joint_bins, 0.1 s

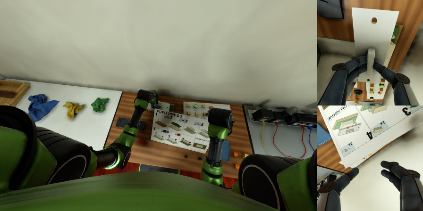R joints 1 -17 143 -38 -111 -65, 401 -292 304, 56 -4 -83, 47 84 27, 49, tips 0 -34 145, 12 32 146, -12 32 147. L joints -14 3 97 6 -58 -167, 539 65 144, -2 -25 -97, 100 -8 0, 8, tips 0 13 144, 12 -13 146, -12 -12 146. Torso joints 829. Base. Camera 98 6 956, 47 5 -88, 10 -99 0

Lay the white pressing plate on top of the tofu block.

127 120 127 124 130 118 100 128 128 128 128 128 128 128 128 128 128 128 128 128 128 128 0 128 128 128 128 128 128 128 128 128 128 128 128 128
